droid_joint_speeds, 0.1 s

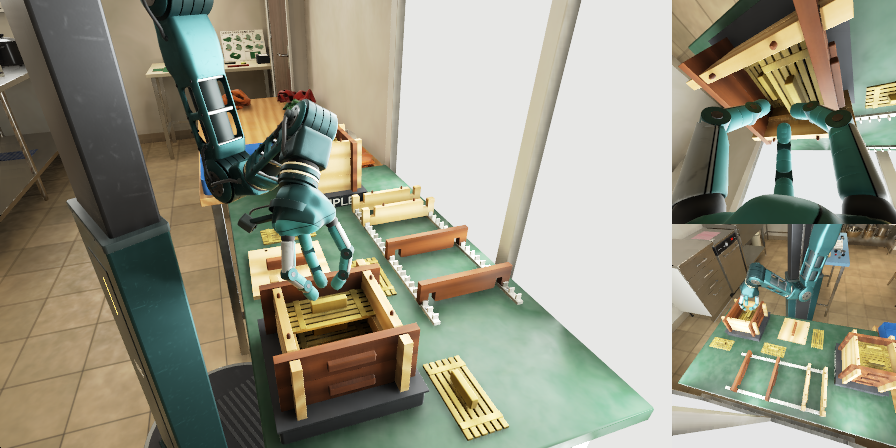R joints 82 7 123 -43 -104 -104, 56 -387 168, 2 -35 -94, 99 14 -4, 26, tips 0 -28 152, 15 9 152, -16 9 152. Torso joints 780. Base. Camera -263 -769 562, 58 64 -50, 73 -68 -2

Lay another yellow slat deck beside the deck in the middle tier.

[0.10, -0.17, 0.15, 0.27, -0.33, 1.73, 0.83, 0.000, 0.000, 0.000, 0.000, 0.000, 0.000, 0.000, 0.000, 0.000, 0.000, 0.000, 0.000, 0.00]
